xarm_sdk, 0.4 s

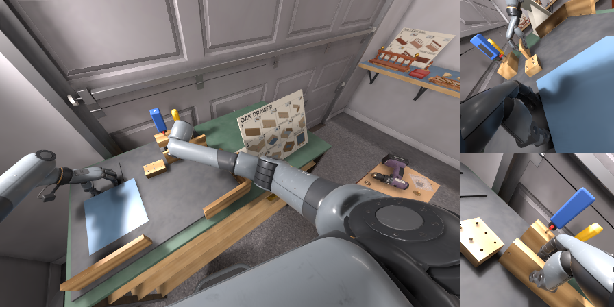R 699 42 73, 6 -3 -100, 95 32 5, 8, tips 17 34 123, 25 59 125, 6 58 125, -13 57 121. L 623 379 29, 1 -1 -100, -40 92 -1, 50, tips 17 -14 124, 27 -80 125, 6 -80 125, -16 -81 121. Base. Camera 124 -26 634, 62 -22 -75, -33 -94 0
right.set_servo_cartesian([698.9, 41.9, 73.4, 177.1, 2.5, 108.7])
right.set_gripper_position(68)
right.move_thumb(16.9, 34.0, 123.2)
right.move_index(24.5, 58.5, 124.6)
right.move_middle(5.6, 57.9, 124.7)
right.move_ring(-13.5, 57.0, 120.9)
left.set_servo_cartesian([622.9, 379.2, 28.5, -179.5, 0.4, -156.5])
left.set_gripper_position(441)
left.move_thumb(16.6, -13.7, 123.7)
left.move_index(26.6, -80.1, 124.7)
left.move_middle(5.6, -80.0, 124.8)
left.move_ring(-15.6, -80.6, 121.1)
base.move(0.0, 0.0, 0.0)

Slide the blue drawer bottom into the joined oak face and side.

right.set_servo_cartesian([698.5, 42.1, 72.5, 177.1, 2.7, 108.7])
right.set_gripper_position(0)
right.move_thumb(19.3, 56.5, 113.7)
right.move_index(23.0, 43.5, 118.1)
right.move_middle(5.6, 50.4, 121.3)
right.move_ring(-13.5, 53.0, 118.9)
left.set_servo_cartesian([611.0, 376.0, 27.2, -179.4, 0.4, -156.5])
left.set_gripper_position(448)
left.move_thumb(17.2, -13.0, 123.6)
left.move_index(26.5, -80.6, 124.7)
left.move_middle(5.6, -79.9, 124.8)
left.move_ring(-16.0, -79.8, 121.1)
